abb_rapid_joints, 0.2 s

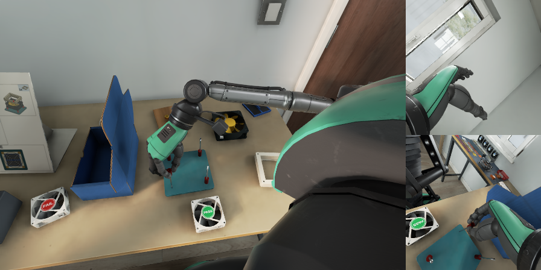R joints 33 65 -45 117 98 -67 -54, 348 -168 111, -7 3 -100, 0 100 3, 5, tips 16 36 124, 24 55 126, 6 56 125, -10 43 56, -22 41 51. L joints 71 17 20 127 -6 -87 68, 406 436 742, 99 -7 15, -3 -96 -27, 96, tips 15 12 123, 21 -106 124, 4 -106 125, -13 -107 122, -28 -104 102. Torso joints 313. Base. Head -39 46. Camera 88 -51 566, 50 -44 -75, -63 -78 4
T_ROB_R: MoveAbsJ [32.8,65.3,-44.8,116.8,97.9,-66.6,-53.7], vmax, fine, tool0;
T_ROB_R: g_MoveTo 4.9;
T_ROB_R: Set_thumb [15.7,35.6,124.1];
T_ROB_R: Set_index [23.5,54.8,125.7];
T_ROB_R: Set_middle [6.3,56.1,125.0];
T_ROB_R: Set_ring [-9.8,42.8,56.5];
T_ROB_R: Set_little [-21.7,41.4,51.1];
T_ROB_L: MoveAbsJ [71.1,16.5,19.6,127.4,-6.3,-87.5,68.0], vmax, fine, tool0;
T_ROB_L: g_MoveTo 96.0;
T_ROB_L: Set_thumb [15.1,12.0,123.1];
T_ROB_L: Set_index [21.1,-105.7,124.2];
T_ROB_L: Set_middle [4.0,-106.2,125.3];
T_ROB_L: Set_ring [-12.6,-106.9,121.5];
T_ROB_L: Set_little [-28.1,-104.4,102.2];
Set_torso [312.6];
Set_base [0.0,0.0,0.0];
Set_head [-38.8,45.8];

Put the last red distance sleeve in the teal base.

T_ROB_R: MoveAbsJ [30.4,63.4,-46.5,113.6,95.6,-64.2,-56.9], vmax, fine, tool0;
T_ROB_R: g_MoveTo 0.0;
T_ROB_R: Set_thumb [16.1,43.6,121.6];
T_ROB_R: Set_index [22.8,51.8,124.7];
T_ROB_R: Set_middle [6.0,51.2,122.6];
T_ROB_R: Set_ring [-9.7,42.6,56.8];
T_ROB_R: Set_little [-21.4,41.5,51.5];
Set_base [-0.1,0.1,0.0];
